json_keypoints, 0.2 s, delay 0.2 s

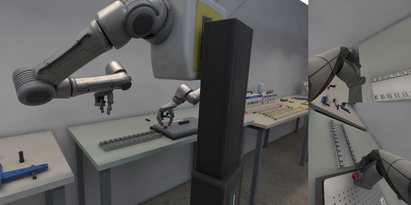R 326 -256 918, 0 0 -100, 86 52 0, 28, tips 15 29 134, 26 72 135, 6 73 135, -11 43 71. L 452 95 1037, 0 0 -100, -100 -2 0, 20, tips 15 -26 134, 17 -76 136, 7 -47 80, -11 -43 71. Base. Camera -341 658 1261, 63 -75 -18, -77 -64 2
{"right": {"points": [326.0, -255.7, 1037.5, 305.3, -268.2, 917.6, 346.3, -243.6, 917.4], "thumb": [15.0, 28.6, 133.9], "index": [26.1, 72.4, 135.2], "middle": [6.5, 72.7, 135.1], "ring": [-10.6, 43.4, 70.8]}, "left": {"points": [452.8, 95.4, 1157.0, 432.6, 95.0, 1037.0, 472.2, 95.6, 1036.9], "thumb": [14.5, -25.9, 133.9], "index": [16.5, -76.2, 135.7], "middle": [7.2, -47.1, 79.6], "ring": [-11.0, -43.3, 71.0]}, "base": [0.0, 0.0, 0.000]}

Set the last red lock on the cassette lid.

{"right": {"points": [368.3, -304.3, 1060.9, 345.5, -314.6, 941.0, 390.1, -295.7, 940.7], "thumb": [14.9, 28.6, 133.8], "index": [26.0, 71.7, 135.2], "middle": [6.4, 72.6, 135.1], "ring": [-10.6, 44.0, 70.3]}, "left": {"points": [452.8, 95.4, 1157.0, 432.7, 95.1, 1037.0, 472.1, 95.7, 1036.9], "thumb": [14.5, -25.5, 133.9], "index": [16.8, -76.0, 135.0], "middle": [7.1, -47.3, 79.7], "ring": [-11.0, -43.4, 70.4]}, "base": [-0.1, 0.0, 0.000]}
